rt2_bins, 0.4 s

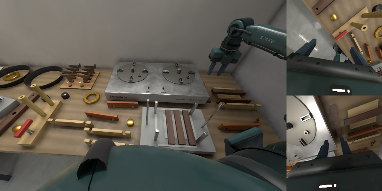R 441 -521 967, 0 0 -100, -47 -88 0, 37. L 451 430 1038, 0 0 -100, 32 -95 0, 110. Base. Head -18 48. Camera 104 -24 1316, 64 -21 -74, -31 -95 0

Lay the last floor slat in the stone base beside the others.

0 128 128 128 128 128 128 170 128 128 128 128 128 128 0 121 101 137 128 128
